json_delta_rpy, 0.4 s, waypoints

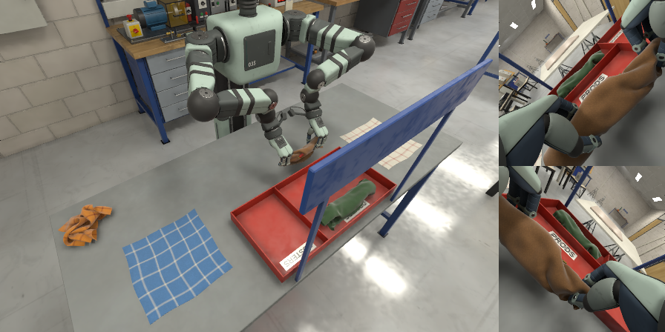R 426 -91 83, -2 10 -99, 100 0 -2, 1, tips 12 30 106, 17 43 106, 3 43 106, -11 38 102. L 424 61 83, -1 -11 -99, -100 -1 1, 18, tips 15 -16 105, 18 -48 105, 4 -44 107, -11 -42 103. Base. Camera 917 -587 770, -58 39 -72, 57 82 -1

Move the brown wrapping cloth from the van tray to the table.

{"right": {"position": {"x": 1.6, "y": -0.4, "z": -0.8}, "grip": 0.00, "thumb": {"thumb_x": 1.6, "thumb_y": 17.8, "thumb_z": -6.8}, "index": {"index_x": -0.6, "index_y": -9.8, "index_z": -3.9}, "middle": {"middle_x": 0.8, "middle_y": -5.1, "middle_z": -2.6}, "ring": {"ring_x": 0.0, "ring_y": 0.8, "ring_z": 0.0}}, "left": {"position": {"x": 1.6, "y": 0.3, "z": -0.6}, "rotation": {"roll": 0.0, "pitch": 0.1, "yaw": 0.0}, "grip": 0.03, "thumb": {"thumb_x": -0.7, "thumb_y": -19.0, "thumb_z": -4.1}, "index": {"index_x": -0.5, "index_y": 6.6, "index_z": -2.2}, "middle": {"middle_x": -0.7, "middle_y": 7.5, "middle_z": -3.6}, "ring": {"ring_x": 0.6, "ring_y": 2.6, "ring_z": -1.1}}, "base": {"forward": -45.6, "left": -0.1, "turn_left": -0.1}}
